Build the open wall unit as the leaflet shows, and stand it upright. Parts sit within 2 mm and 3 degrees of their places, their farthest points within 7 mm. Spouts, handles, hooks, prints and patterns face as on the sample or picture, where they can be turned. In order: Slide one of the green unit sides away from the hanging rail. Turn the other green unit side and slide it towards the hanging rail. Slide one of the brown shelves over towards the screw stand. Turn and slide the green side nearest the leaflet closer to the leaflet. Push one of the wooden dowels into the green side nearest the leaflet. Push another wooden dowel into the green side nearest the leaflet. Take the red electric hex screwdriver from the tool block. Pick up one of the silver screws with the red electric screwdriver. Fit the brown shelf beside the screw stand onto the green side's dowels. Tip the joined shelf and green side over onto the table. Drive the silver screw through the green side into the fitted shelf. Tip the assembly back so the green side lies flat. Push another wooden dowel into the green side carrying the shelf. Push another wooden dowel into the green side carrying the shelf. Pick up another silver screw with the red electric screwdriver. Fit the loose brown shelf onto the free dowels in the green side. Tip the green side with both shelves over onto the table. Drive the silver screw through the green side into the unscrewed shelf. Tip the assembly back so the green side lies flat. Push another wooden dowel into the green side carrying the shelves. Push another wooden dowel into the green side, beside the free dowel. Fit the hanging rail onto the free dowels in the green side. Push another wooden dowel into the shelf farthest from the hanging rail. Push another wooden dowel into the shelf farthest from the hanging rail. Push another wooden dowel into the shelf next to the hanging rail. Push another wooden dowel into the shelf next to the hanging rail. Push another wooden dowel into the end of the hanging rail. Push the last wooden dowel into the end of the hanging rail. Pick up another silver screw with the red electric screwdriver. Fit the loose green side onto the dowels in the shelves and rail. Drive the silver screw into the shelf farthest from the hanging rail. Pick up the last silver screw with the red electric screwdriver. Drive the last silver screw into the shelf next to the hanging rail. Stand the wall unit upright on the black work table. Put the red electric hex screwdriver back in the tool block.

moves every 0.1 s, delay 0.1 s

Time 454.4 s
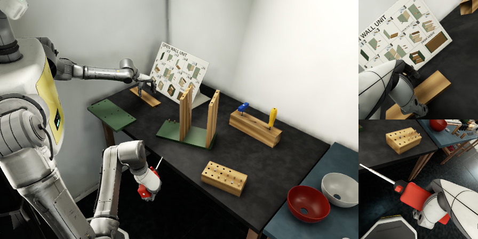C537 R466723429464592516587539471000t517540629i524558632m506549631r489557630e442687343 L447727617500600499421499439075t511495634i525403636m507403635r489403631e351659560

Rt493520493 L492499512501496500500
Rt493520493 L494499508
Rt493520493 L496498505501498500500
Rt493520493 L497498503
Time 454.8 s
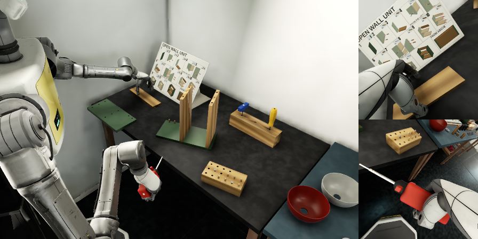C537 R466723429464592516587539471000t517540629i524558632m506549631r489557630e442687343 L443728623500600500424500435075t511495634i525403636m507403635r489403631e351658561

Rt493520493
Rt493520493
Rt493520493
Rt493520493
Rt493520493 L500501499
Rt493520493 L502508499
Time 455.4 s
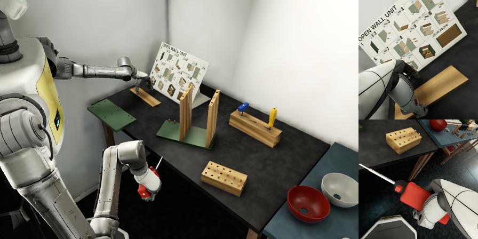C537 R466723429464592516587539471000t517540629i524558632m506549631r489557630e442687343 L443728624500600500425500434075t511495634i525403636m507403635r489403631e351659561

Rt493520493 L502515500500501500500
Rt493520493 L501517499
Rt493520493 L500516499
Rt493520493 L499512499
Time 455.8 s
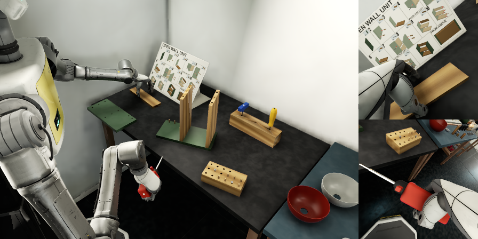C537 R466723429464592516587539471000t517540629i524558632m506549631r489557630e442687343 L443734625500600500425500434075t511495634i525403636m507403635r489403631e354661560

Rt493520493 L499508499
Rt493520493 L499505499
Rt493520493 L499503499
Rt493520493
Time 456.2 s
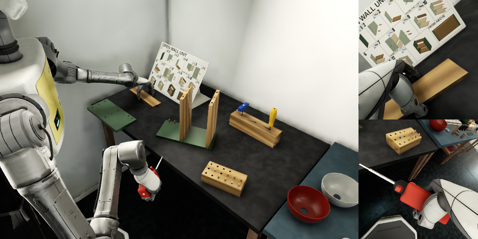C537 R466723429464592516587539471000t517540629i524558632m506549631r489557630e442687343 L444738625500600500425500434075t511495634i525403636m507403635r489403631e356663559

Rt493520493
Rt493520493
Rt493520493
Rt493520493 Lt500498500i500501500m500503500r500502500
Rt493520493 Lt501495500i500504500m500505500r500505500
Rt493520493 Lm500505500
Rt493520493 Lt501496500i500503500m500505500r500505500
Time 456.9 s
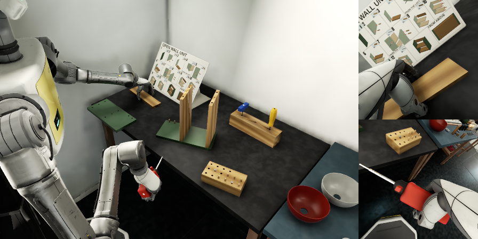C537 R466723429464592516587539471000t517540629i524558632m506549631r489557630e442687343 L443739625500600500425500434071t512493634i525405636m507406635r489405631e356663558

Rt493520493 Lt501496500i500504500m500505500r500505500
Rt493520493 Lt501496500i500504500m500505500r500505500
Rt493520493 Lt500501500i500504500m500505500r500505500
Rt493520493 Li500504500m499500500r500500499
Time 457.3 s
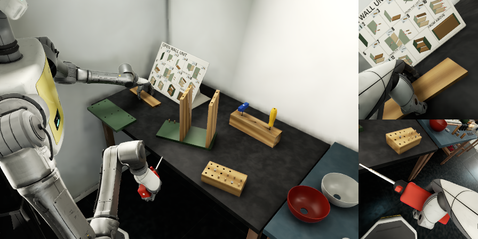C537 R466723429464592516587539471000t517540629i524558632m506549631r489557630e442687343 L443739625500600500425500434062t512489634i525410636m507411635r489411631e356663558

Rt493520493 Li500505500m500499500r500499500
Rt493520493 Li500505500
Rt493520493i498487495 Lt501488499i500505499m500504499r500501500
Rt493520493 Lt502472497i499513498m500509499r500504500
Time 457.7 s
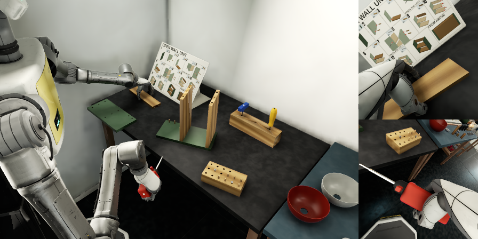C537 R466723429464592516587539471000t517540629i524558632m506549631r489557630e442687343 L443739625500600500425500434063t512491634i525413636m506411635r489411631e356663558

Rt493520493 Lt503459492i498520496m500512498r500505499
Rt493520493i498488495 Lt503461492i498522496r500506499
Rt493520493 Lt503460490i498524495m500514497
Rt493520493 Lt503460490
Rt493520493i498489496 L500497498t503460490
Rt493520493i498490497 L500494498t503460490
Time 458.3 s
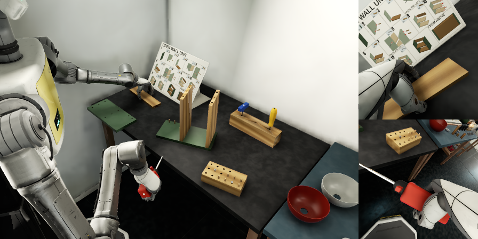C537 R466723429464592516587539471000t517540629i525557631m506549631r489557630e442687343 L443739625500600500425500434058t512487634i525413635m507413635r489413631e356663558

Rt493520493 L499491499t503460490
Rt493520493 L499487499t503460490
Rt493520493i497488495 L500485499t503460490
Rt493520493 L500485499t503460490
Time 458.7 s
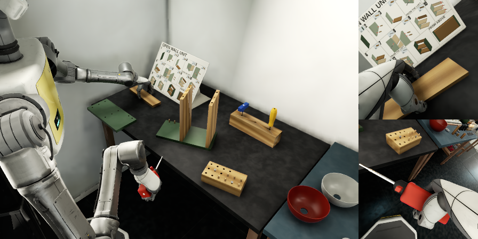C537 R466723429464592516587539471000t517540629i525558632m506549631r489557630e442687343 L443736625500600500425500434058t512487634i524414635m507413635r489413631e355662559

Rt493520493i498487495 L500488499t503460490
Rt493520493 L499491499t503460490
Rt493520493 L499494499t503460490
Rt493520493i498488496 Lt503460490
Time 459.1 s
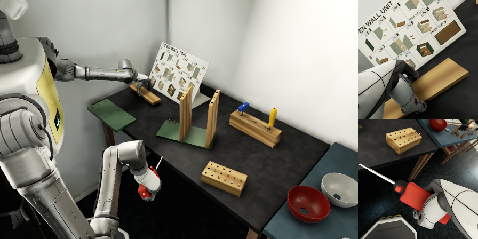C537 R466723429464592516587539471000t517540629i524557632m506549631r489557630e442687343 L443732625500600500425500434058t512487634i524414635m507413635r489413631e353660560

Rt493520493 Lt502460490
Rt493520493 Lt502460490
Rt493520493 Lt502460490
Rt493520493i497487495 L501497497501500500500t502460490
Rt493520493 L503495493503502500500t502460490
Rt493520493 L505492488506505499500t502460490
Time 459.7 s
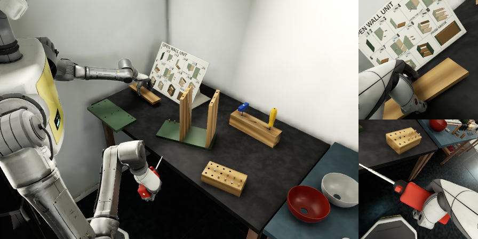C537 R466723429464592516587539471000t517540629i525558632m506549631r489557630e442687343 L444731625500600501425500434058t512487634i524414635m507413635r489413631e353660560

Rt493520493i498486494 L508489483509508499500t502460490
Rt493520493 L510488479511509500500t502460490
Rt493520493 L512487475512511500500t502460490i499524496
Rt493520493i498488496 L513487473513512499500t502460490
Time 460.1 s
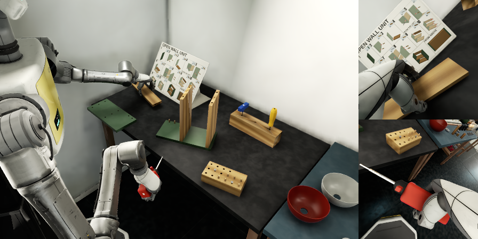C537 R466723429464592516587539471000t517540629i524557631m506549631r489557630e442687343 L447727619501599513418508443058t512487634i524414635m507413635r489413631e350663557

Rt493520493 L514487474514512499500t502460490
Rt493520493 L513488473514512500500t502460490
Rt493520493i499486494 L513487473514511500500t502460490i498523495
Rt493520493 L513487473514511500500t502460490
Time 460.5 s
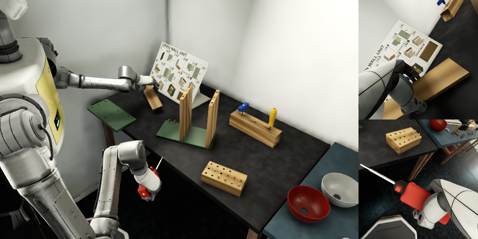C537 R466723429464592516587539471000t517540629i523558632m506549631r489557630e442687343 L454722608505594533409518462058t512488634i525414636m507413635r489413631e347667552

Rt493520493 L513487474515510500500t502460490
Rt493520493i498489496 L513487474515510500500t502460490
Rt493520493 L513487474516510501500t502460490
Rt493520493 L513487474516509501500t502460490
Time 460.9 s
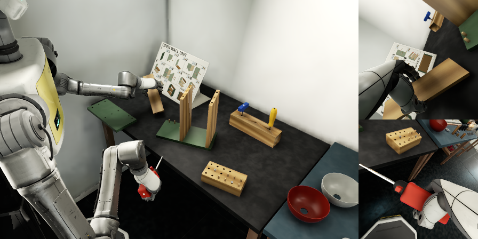C537 R466723429464592516587539471000t517540629i524557631m506549631r489557630e442687344 L460717598511585552405524481058t512488634i525414635m507413635r489413631e346672547

Rt493520493 L513488474516508501500t502459490
Rt493520493 L513488474516508501500t502459490
Rt493520493 L513489474516508501500t502459490
Rt493520493 L513488474517507500500t502459490
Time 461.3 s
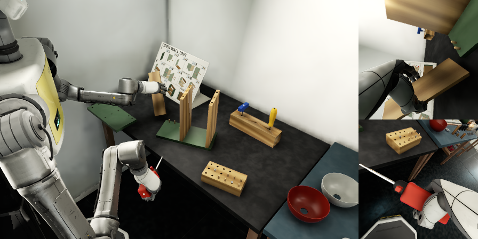C537 R466723429464592516587539471000t517540629i524557631m506549631r489557630e442687344 L467711588517570570403524500058t512488634i525414635m507414635r489413631e348677541

Rt493520493 L513488474517506500500t502459490e508510488
Rt493520493 L514489474517506501500t502459490e510508491
Rt493520493 L514488475517506502500t502459490
Rt493520493 L513489475517505502500t502459490
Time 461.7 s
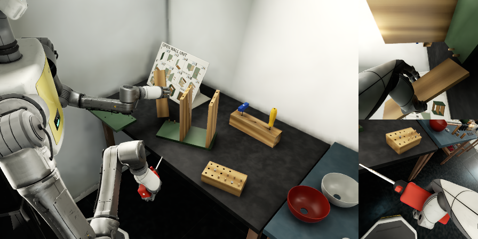C537 R466723429464592516587539471000t517540629i524557631m506549631r489557630e442687344 L474706578524550583403520515058t512488634i525414635m507414635r489413631e351682536

Rt493520493 L513489475518504501500t502459490
Rt493520493 L513489475518504501500t502459490
Rt493520493 L513488475517504501500t502459490
Rt493520493 L513489477517504501500t502459490
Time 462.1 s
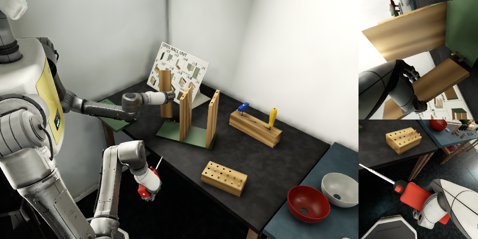C537 R466723429464592516587539471000t517540629i524557631m506549631r489557630e442687344 L480700567528527592404512526058t512488634i525414635m507414635r489413631e356686531

Rt493520493 L512490478516503501500t502459490
Rt493520493 L510493481514502501500t502460490r501505500
Rt494520493 L507500486511502501500t502460490
Rt494520493 L504505491507502500500t502459490
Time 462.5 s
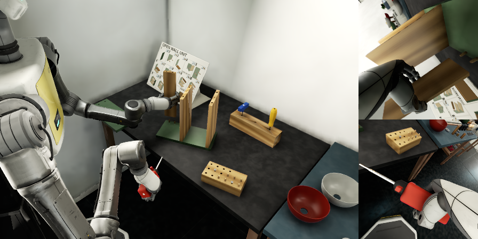C537 R466723429464592516587539471000t517540629i524557631m506549631r489557630e442687344 L486696558532505595405503532058t512488634i525414635m507414635r489413631e361688529

Rt494520493 L501508496t502460490
Rt494520493 L500509499t502460490
Rt494520493 L499506499t502460490
Rt494520493 L499504499t502460490
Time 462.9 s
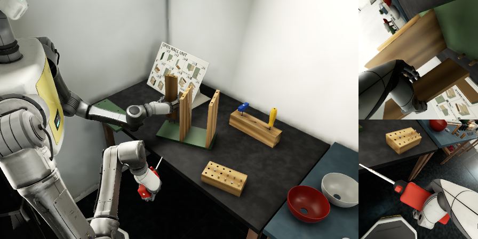C537 R466723429464592516587539471000t517540629i524557631m506549631r489557630e442687344 L487699556533499594406501533058t512488634i525414635m507413635r490413631e363688528

Rt494520493 Lt502460490
Rt494520493 Lt502460490
Rt494520493 Lt502460490
Rt494520493 Lt502460490
Rt494520493 Lt502460490
Rt494520493 Lt502460490
Rt494520493 Lt502460490
Rt494520493 Lt502460490
Rt494520493 Lt502460490
Rt494520493 Lt502460490
Rt494520493 Lt502460490
Rt494520493 Lt502460490
Rt494520493 Lt502460490
Rt494520493 L499502500t502460490
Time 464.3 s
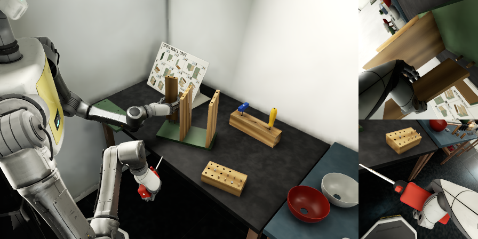C537 R466723429464592516587539471000t517540629i524557631m506549631r489557630e442687344 L487701556533500594406501533058t512488634i526414635m507413635r490413631e363688528

Rt494520493 L499505501500501500500t502460490r499506499
Rt494520493 L499505500t502460490
Rt494520493 L499502500t502459490
Rt494520493 L499501499t502459490m499513497
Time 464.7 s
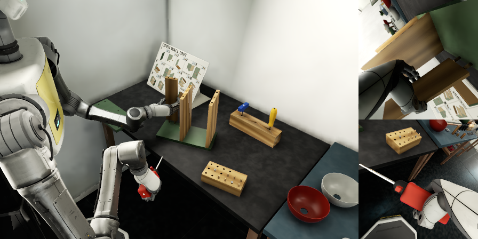C537 R466723429464592516587539471000t517540629i524557631m506549631r489557630e442687344 L487703556534500594406501534058t512488634i525414635m507414635r489413631e362688529

Rt494520493 Lt502459490
Rt494520493 L499501499t502459490
Rt494520493 Lt502459490
Rt494520493 L499501499t502459490
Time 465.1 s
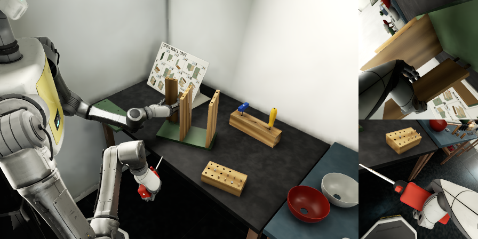C537 R466723429464592516587539471000t517540629i524557631m506549631r489557630e442687344 L487704556534500594406501534058t512488634i525414635m507414635r489413631e363688529

Rt494520493 L499503499t502459490
Rt494520493 L499505499t502459490
Rt494520493 L499506500t502459490
Rt494520493 L499504500t502459490
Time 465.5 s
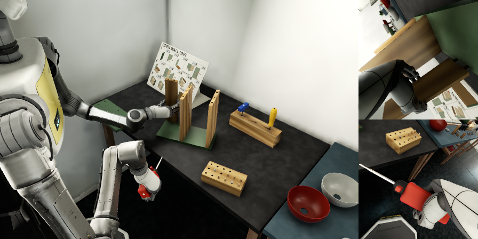C537 R466723428464592516587539471000t517540629i524557631m506549631r489557630e442687344 L487705556534500594406501534058t512488634i525414635m506414635r489413631e363688529

Rt494520493 Lt502459490
Rt494520493 Lt502459490r501505500
Rt494520493 Lt502459490
Rt494520493 L499499500500500500500t502459490
Rt494520493 Lt502459490
Rt494520493 Lt502459490r500506499
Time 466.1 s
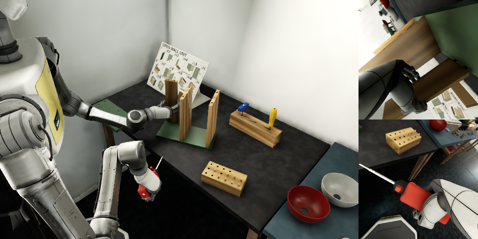C537 R466723428464592516587539471000t517540629i524557631m506549631r489557630e442687344 L488706556534499594406500534058t512488634i525414635m506414635r489413632e363688529

Rt494520493 Lt502459490
Rt494520493 L499499500t502459490
Rt494520493 Lt502459490
Rt494520493 Lt502459490
Rt494520493 Lt502459490
Rt494520493 Lt502459490
Rt494520493i498489496 Lt500477497i499513499m500507499r500503500
Rt494520493 Lt500498500i500501500m500501500r500501500
Rt494520493 Lt500501500i500499500m500499500r500499500
Rt494520493 L499499500
Rt494520493 Lt500500499i500499500m500499500r500499500
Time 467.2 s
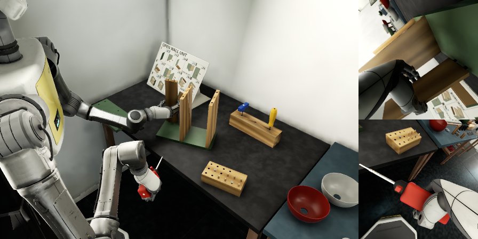C537 R466723428464592516587539471000t517540629i524557631m506549631r489557630e442687344 L488706556534500594406500534062t512490634i525412636m507412635r489412631e363688529

Rt494520493 Lt500501500m500499500r500499500
Rt494520493 Lt499504500i500496500m500496500r500495500
Rt494520493 Lt499506500i500492500m500492500r500492500
Rt494520493 Li500491500m500492500r500492500
Rt494520493 Lt500502500i500496500m500496500r500496500
Rt494520493
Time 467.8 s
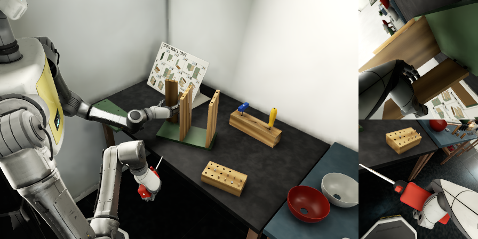C537 R466723429464592516587539471000t517540629i524557631m506549631r489557630e442687344 L487706556534500594406500534075t511496634i525404636m507404635r489404632e363688529

Rt494520493 Lt500499500
Rt494520493 L499496499
Rt494520493 L499490499499500500500
Rt494520493 L499480500498500500500
Rt494520493 L499470501497500501500
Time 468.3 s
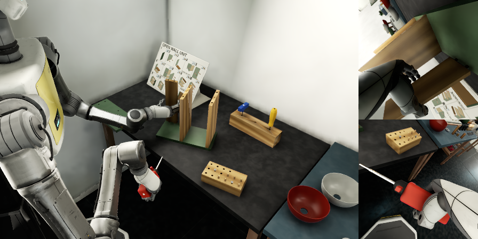C537 R466723429464592516587539471000t517540629i524557631m506549631r489557630e442687344 L488704556534500594406501534076t511495634i525403636m507403635r489403632e363688529

Rt494520493 L499461501496500502500
Rt494520493 L500454500496500502500e503496508
Rt494520493 L500451500496500502500e508493515
Rt494520493 L500451501496500502500e512491518
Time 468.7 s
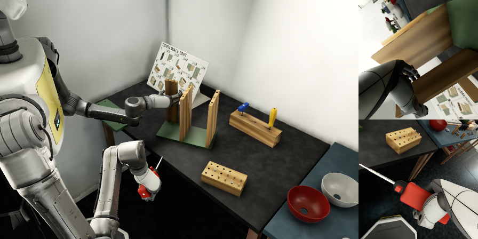C537 R466723429464592516587539471000t517540629i524557631m506549631r489557630e442687344 L488688557534507594406500534076t511495634i525403636m507403635r489403632e362687530

Rt494520493 L497452502496499501500e512490519
Rt494520493 L493454503496499501500
Rt494520493 L487466505497500501500
Rt494520493 L480484507498500501500
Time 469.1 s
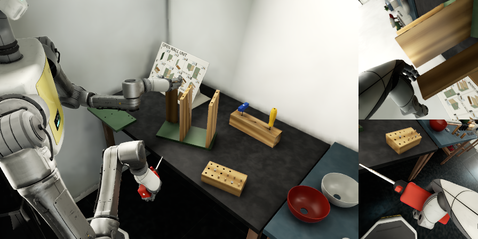C537 R466723429464592516587539471000t517540629i524557631m506549631r489557630e442687344 L486668558534514593406500534076t511495634i525403636m507403635r489403632e366683539

Rt494520493 L477497507
Rt494520493 L481501506
Rt494520493 L488504504
Rt494520493 L494509501
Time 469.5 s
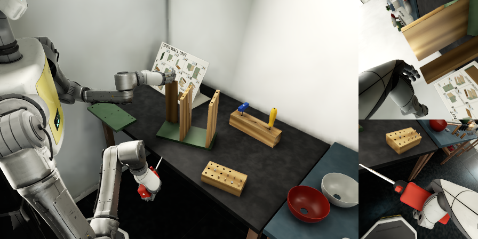C537 R466723429464592516587539471000t517540629i524557631m506549631r489557630e442687344 L478665561534516593406500534076t511495634i525403636m507403635r489403632e358679542

Rt494520493 L498512499
Rt494520493 L499513499
Rt494520493 L499513499
Rt494520493 L499514500
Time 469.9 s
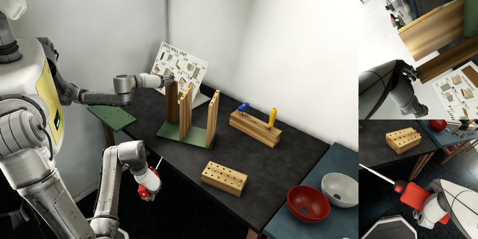C537 R466723428464592516587539471000t517540629i524557631m506549631r489557630e442687344 L477669561534515593406500534076t511495634i522404636m507403635r489403632e355681539

Rt494520493 L500515500i503500500
Rt494520493 L500517500i506500500
Rt494520493 L499516500
Rt494520493 Li510499500
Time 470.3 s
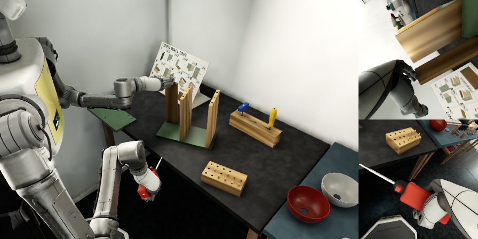C537 R466723428464592516587539471000t517540629i524557631m506549631r489557630e442687344 L477673561534514593406502534076t511495634i518404635m506403635r489403632e354682536

Rt494520493 Li511500500
Rt494520493 Li513500500
Rt494520493 L500512501i514501501
Rt495520493 L500509501
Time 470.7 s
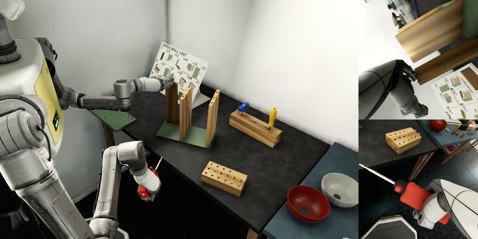C537 R466723428464592516587539471000t517540629i524557631m506549631r489557630e442687344 L477673561534514593406504534077t511495634i517403634m505402635r489403632e354683535

Rt495520493 L500502501i515501501
Rt495520493 L500494501i515502501
Rt495520493 L500485500501500505500i513502500
Rt495520493 L500480500i510501500e509489518
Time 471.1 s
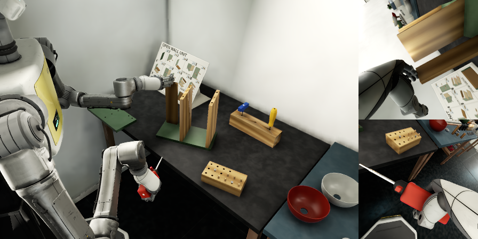C537 R466723428464592516587539471000t517540629i524557631m506549631r489557630e442687344 L477671561534515593406503534076t511495634i525403635m507403635r489403632e354682537

Rt495520493 L499480499e509490516
Rt495520493 L498484499i497499500
Rt495520493 Li493499500
Rt495520493 Li493499500
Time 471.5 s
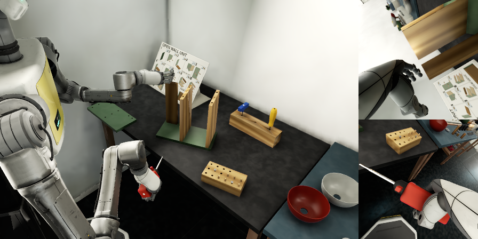C537 R466723429464592516587539471000t517540629i524557631m506549631r489557630e442687344 L477664562534516593406500534076t511495634i534404635m507403635r489403632e357679542

Rt495520493 Li495500500
Rt495520493 Li497500500
Rt495520493
Rt495520493
